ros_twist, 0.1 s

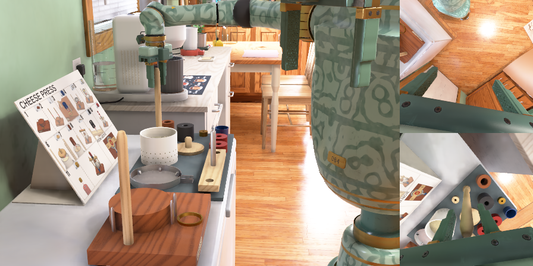R 326 -691 1047, 0 0 -100, -87 -50 0, 44. L 450 325 1270, 0 0 -100, -9 100 0, 110. Base. Camera 809 797 1375, -37 -88 -31, -92 39 -1

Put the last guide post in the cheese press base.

right_twist: {linear: {x: 0.000, y: 0.000, z: 0.000}, angular: {x: 0.00, y: 0.00, z: 0.00}}
right_gripper: {position: 0.004}
left_twist: {linear: {x: 0.000, y: 0.000, z: 0.000}, angular: {x: 0.00, y: 0.00, z: 0.00}}
left_gripper: {position: 0.110}
cmd_vel: {linear: {x: 0.000, y: 0.000}, angular: {z: 0.00}}
